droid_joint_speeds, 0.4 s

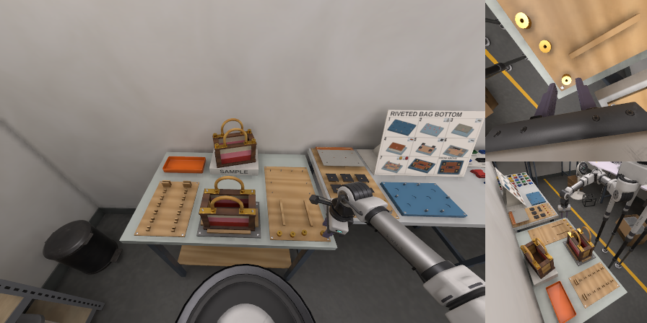R joints 104 89 -103 118 -97 79 -59, 538 -298 44, 0 0 -100, 96 -28 0, 34. Torso joints 676. Base. Camera 252 3 665, 72 3 -70, 4 -100 0

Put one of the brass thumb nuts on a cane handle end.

[0.00, -0.02, -0.03, -0.02, -0.03, -0.02, -0.06, 0.69, 0.000, 0.000, 0.000, 0.000]
